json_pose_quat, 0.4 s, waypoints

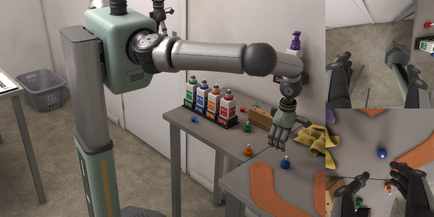R 500 -449 947, -1 1 -100, -94 -34 0, 47, tips 0 -34 145, 23 32 147, 0 32 146, -23 32 146. L 442 426 1158, 0 0 -100, 0 -100 0, 126, tips 0 76 145, 23 -74 147, 0 -74 147, -23 -74 147. Base. Camera -411 -1212 1720, 41 78 -48, 88 -48 -3
{"right": {"position": [0.500, -0.449, 0.947], "rotation": [0.002, -0.818, 0.575, 0.005], "gripper": 0.047, "thumb": [0.000, -0.034, 0.145], "index": [0.023, 0.032, 0.147], "middle": [0.000, 0.032, 0.146], "ring": [-0.023, 0.032, 0.146]}, "left": {"position": [0.442, 0.426, 1.158], "rotation": [0.001, 1.000, 0.000, -0.001], "gripper": 0.126, "thumb": [0.000, 0.076, 0.145], "index": [0.023, -0.074, 0.147], "middle": [0.000, -0.074, 0.147], "ring": [-0.023, -0.074, 0.147]}, "base": [0.000, 0.000, 0.000]}

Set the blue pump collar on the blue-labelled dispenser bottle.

{"right": {"position": [0.502, -0.486, 0.928], "rotation": [0.002, -0.820, 0.572, 0.001], "gripper": 0.048, "index": [0.023, 0.031, 0.147], "middle": [0.000, 0.031, 0.146]}}
